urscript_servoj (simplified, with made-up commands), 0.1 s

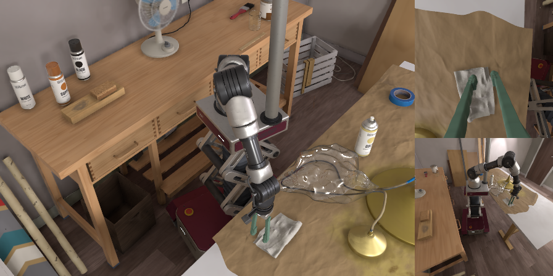R joints -55 56 18 100 -34 30 74, 238 494 809, 0 0 -100, 37 -93 0, 34. Torso joints 238. Camera 789 1157 2111, -34 -64 -69, -87 50 -3
servoj([-0.9655, 0.9737, 0.3157, 1.7396, -0.5897, 0.5176, 1.2908])
rq_move(164)
set_torso([0.238])

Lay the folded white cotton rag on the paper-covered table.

servoj([-0.9657, 0.9744, 0.3156, 1.7392, -0.5905, 0.5170, 1.2901])
